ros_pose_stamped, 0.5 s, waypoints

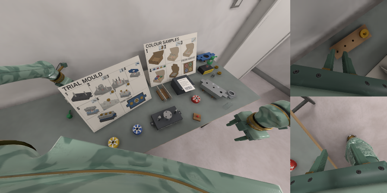R 339 -395 93, -1 0 -100, -96 -28 1, 63. L 466 572 69, 29 -6 -96, -24 -97 -1, 21. Base. Camera 119 14 612, 55 11 -83, 19 -98 0
right_pose: {position: {x: 0.3391, y: -0.3949, z: 0.0930}, orientation: {x: 0.799, y: -0.601, z: -0.004, w: 0.004}}
right_gripper: {position: 0.0626}
left_pose: {position: {x: 0.4656, y: 0.5721, z: 0.0694}, orientation: {x: 0.982, y: -0.118, z: 0.148, w: 0.012}}
left_gripper: {position: 0.0207}
base: {forward: 0.0000, left: 0.0000, turn_left: 0.000}

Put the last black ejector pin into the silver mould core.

right_pose: {position: {x: 0.3393, y: -0.3949, z: 0.0929}, orientation: {x: 0.799, y: -0.601, z: -0.005, w: 0.004}}
left_pose: {position: {x: 0.4648, y: 0.5728, z: 0.0387}, orientation: {x: 0.982, y: -0.119, z: 0.147, w: 0.012}}
base: {forward: 0.0000, left: 0.0002, turn_left: 0.000}
